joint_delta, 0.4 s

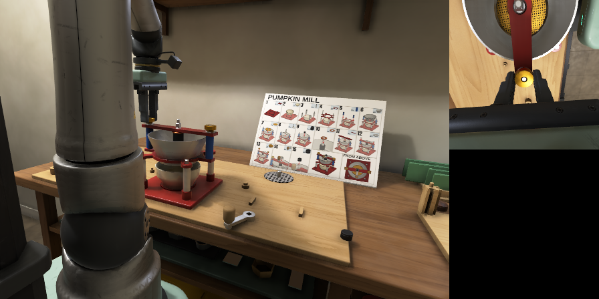R joints -30 -4 -1 109 0 75 117, 361 183 1011, 0 0 -100, -100 -4 0, 27. Torso joints 358. Base. Camera -199 -274 1117, 89 37 -26, 39 -92 5

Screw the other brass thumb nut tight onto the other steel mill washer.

R500500500500500500496515 B500500500
